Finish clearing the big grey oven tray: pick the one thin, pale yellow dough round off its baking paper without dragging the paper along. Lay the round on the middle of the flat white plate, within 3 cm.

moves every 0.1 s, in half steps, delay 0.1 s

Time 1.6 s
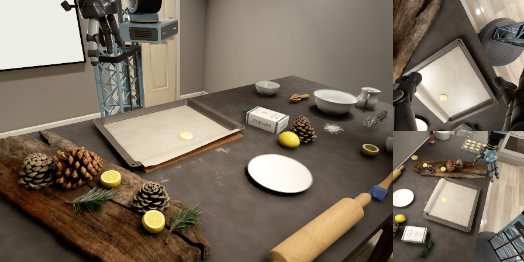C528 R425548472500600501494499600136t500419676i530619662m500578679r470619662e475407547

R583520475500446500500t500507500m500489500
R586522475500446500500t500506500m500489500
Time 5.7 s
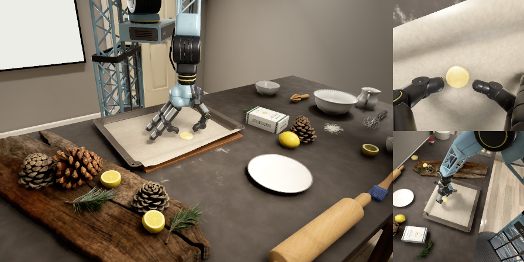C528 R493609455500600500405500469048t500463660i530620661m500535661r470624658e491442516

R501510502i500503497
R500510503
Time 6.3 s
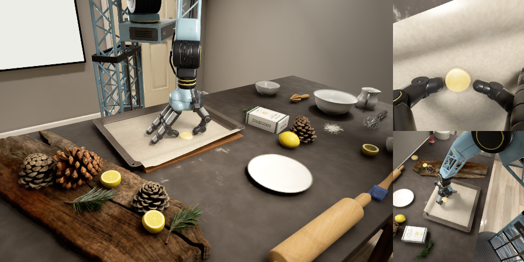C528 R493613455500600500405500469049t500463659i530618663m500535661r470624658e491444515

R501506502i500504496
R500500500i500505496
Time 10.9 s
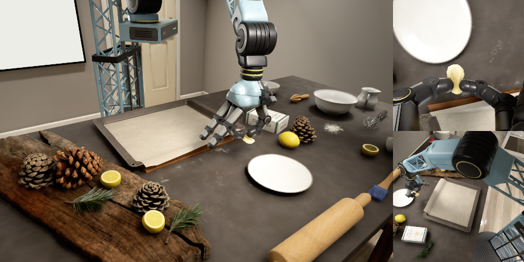C528 R540596420500600494408498461008t500480658i530622659m500511660r470621661e510464516

R573534444495496497500r500501499e495596460
R566542451495496497500m500499500r500501499e492600462
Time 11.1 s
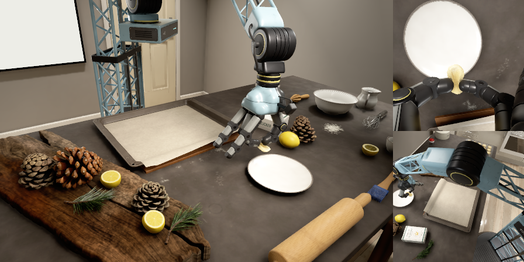C528 R550599413501600493409498459007t500480658i530619662m500511660r470622659e512475513

R549550459
R531560474495498497500t500501500
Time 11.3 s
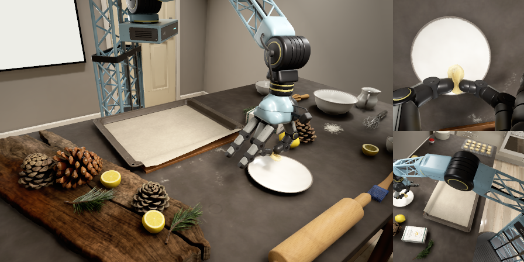C528 R557603407501600492409497458007t500480658i530620661m500510660r470622660e511487508

R513560487
R505538493497498497500t500503499i500505496m500504500r500504496
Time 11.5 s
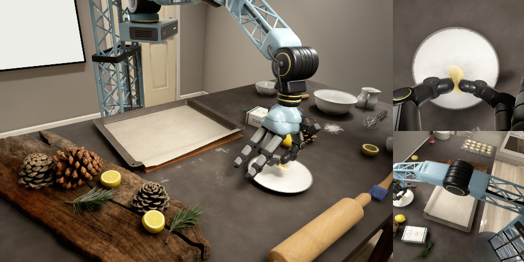C528 R561609404501600491410497457006t500480658i530621661m500510660r470621660e511497506

R500520497m500505500
Rt500502500i500503497
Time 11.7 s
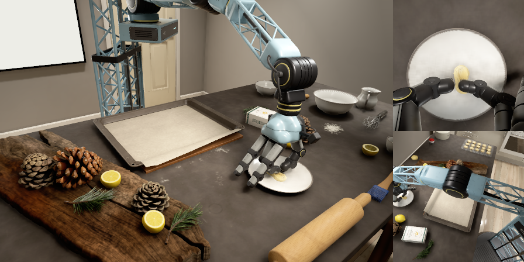C528 R562614404502599490410497457006t500481658i530621660m500510660r470622660e510502506

Rr500504496
R498500501
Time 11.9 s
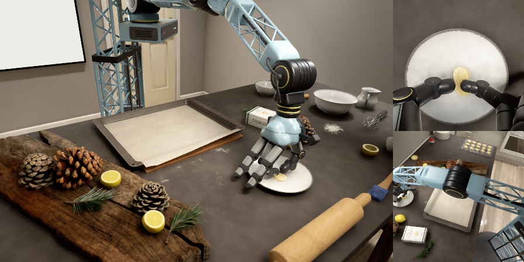C528 R562615403502599490410498456007t500483658i530624657m500514660r470622660e510502505

hold
R500500500
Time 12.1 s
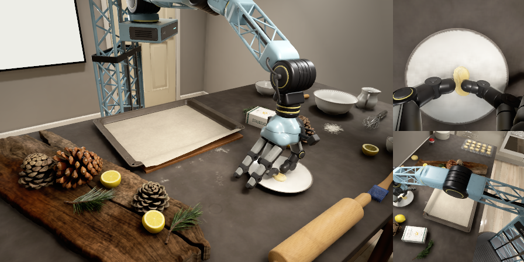C528 R562615404502599490410498456008t500483658i530624657m500514660r470622660e510502506

hold
hold
Rt500499500m500501500
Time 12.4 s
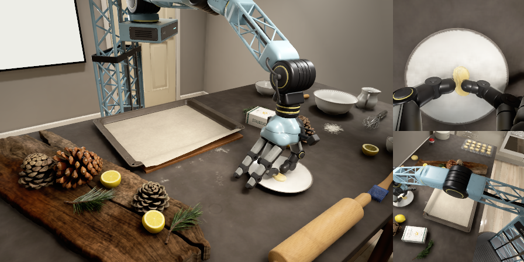C528 R562615403503599490410498456008t500483658i530624657m500515660r470622660e510502506

Rt500495500m500505500
Rt500492500m500508500
Rt500489500m500511500
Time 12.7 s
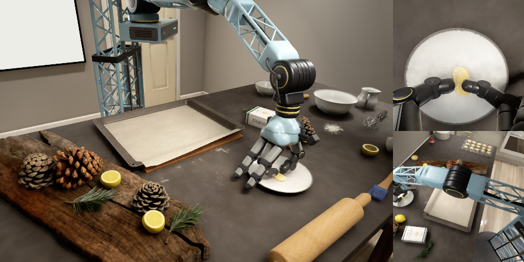C528 R562615404503599490410498456012t500481658i530624657m500517660r470622660e510502506

Rt500488501m500512500
Rt500488501m500511500
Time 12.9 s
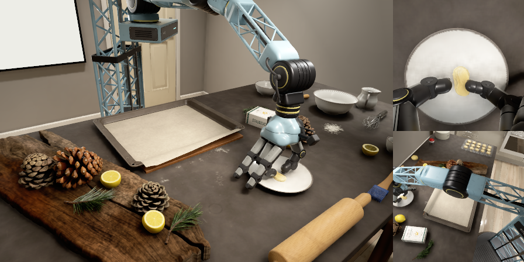C528 R562615404503599490410498456025t500475658i530624657m500523660r470622660e510502506

Rm500508500
hold
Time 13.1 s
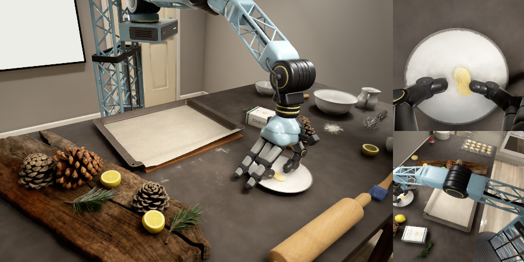C528 R562615404503599490410498456038t500468659i530624657m500530660r470622660e510502506

hold
Rt500499499
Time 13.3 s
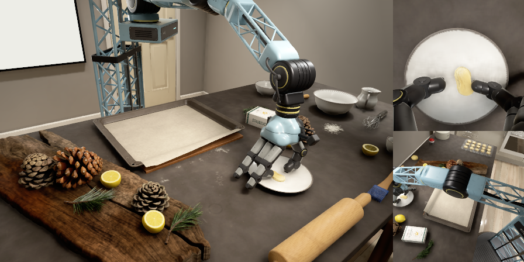C528 R562615403503599490410498456044t500465659i530624657m500533660r470622660e510502506

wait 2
R497498500
R493496498
R493490498
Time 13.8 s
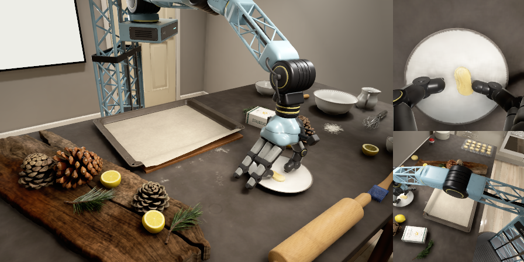C528 R562615403503599490410498456044t500465658i530624657m500533660r470622660e510501505

R496482498
R500472500
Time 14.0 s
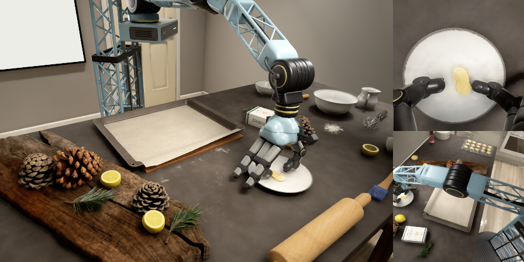C528 R561614403503599490410498456044t500465658i530624657m500533660r470622660e510500505

R500466500
R500476500
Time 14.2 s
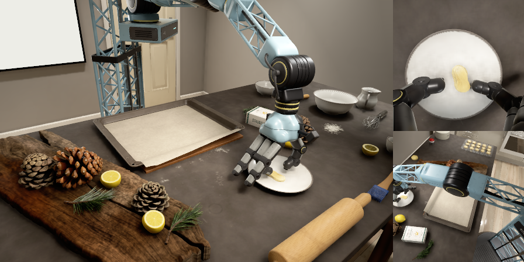C528 R561611403503599489410498456044t500465658i530624657m500533660r470622660e510498506

hold
hold
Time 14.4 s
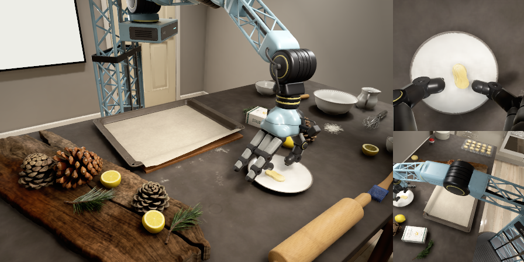C528 R561608403503599489410498456044t500465658i530624657m500533660r470622660e510496506

R500482503
R498462504
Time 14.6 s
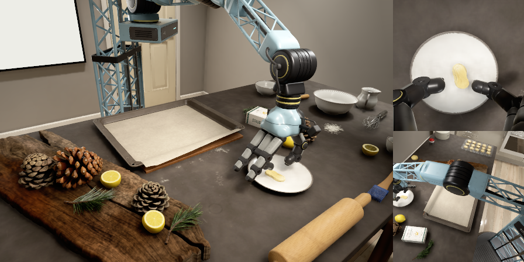C528 R561608403503599490410498456044t500465658i530624657m500533660r470622660e510496506

R495444509
R490438513
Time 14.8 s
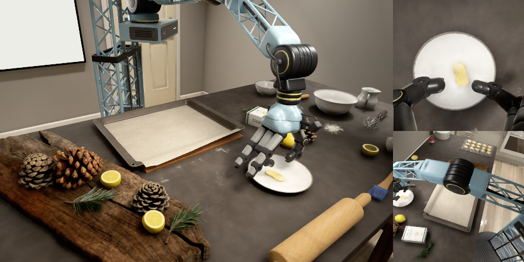C528 R561604403503599489410498456044t500465658i530624657m500533660r470622660e510492507

R485432523
R478434533
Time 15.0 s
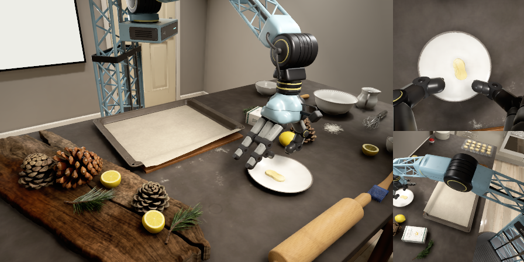C528 R560598405503599489410498456044t500465658i530624657m500533660r470622660e510485508

R476444540
R478456539
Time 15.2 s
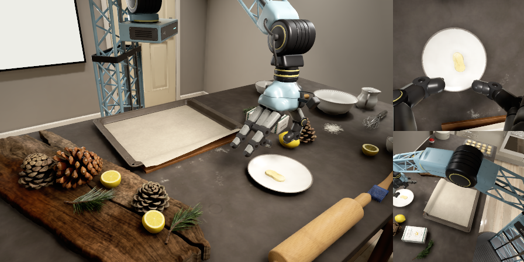C528 R558592407503599489410498456044t500465658i530624657m500533660r470622660e510475511

R480472532
R484480524
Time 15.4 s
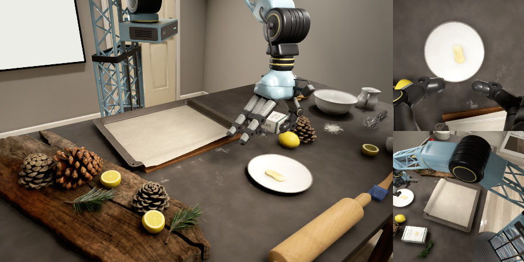C528 R556587412503599489410498456044t500465658i530624657m500533660r470622660e510466515

R492490515
hold
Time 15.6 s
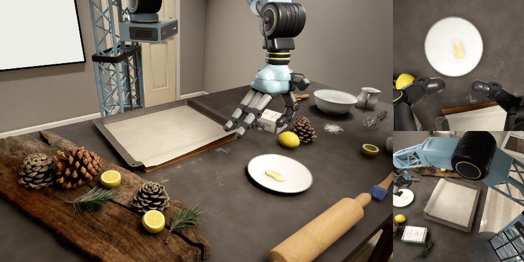C528 R554584415503599489410498456044t500465658i530624657m500533660r470622660e510461517

hold
hold
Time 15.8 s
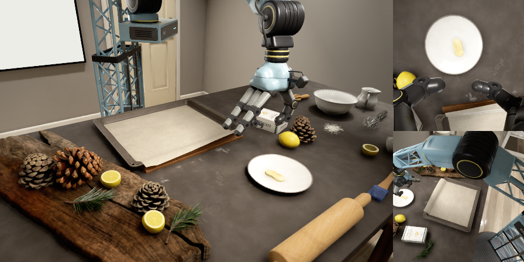C528 R553583416503599489410498456044t500465658i530624657m500533660r470622660e510461517

hold
hold
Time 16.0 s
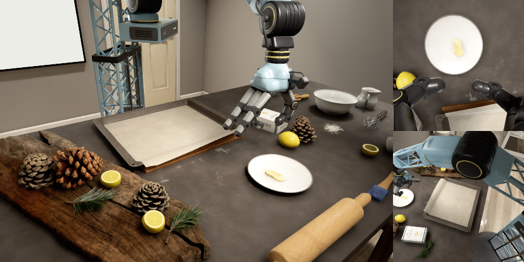C528 R553583416503599489410498456044t500465658i530624657m500533660r470622660e510461517

hold
hold
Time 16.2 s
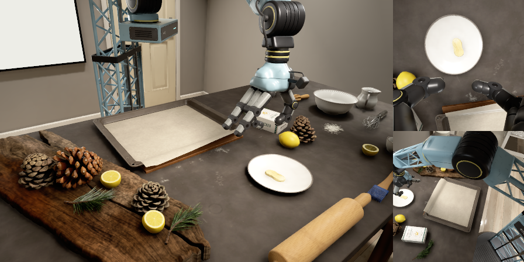C528 R553583416503599489410498456044t500465658i530624657m500533660r470622660e510461517

hold
hold
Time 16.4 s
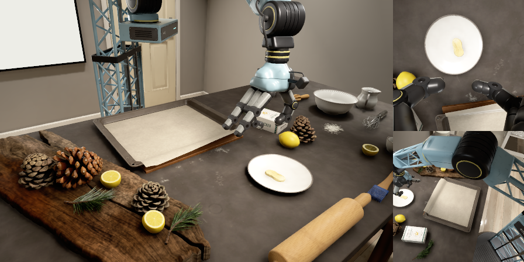C528 R553583416503599490410498456044t500465658i530624657m500533660r470622660e510461517

hold
hold
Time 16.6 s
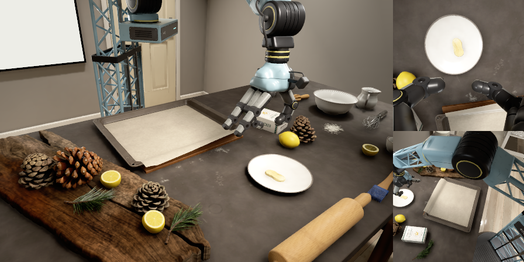C528 R553583416503599490410498456044t500465658i530624657m500533660r470622660e510461517

done
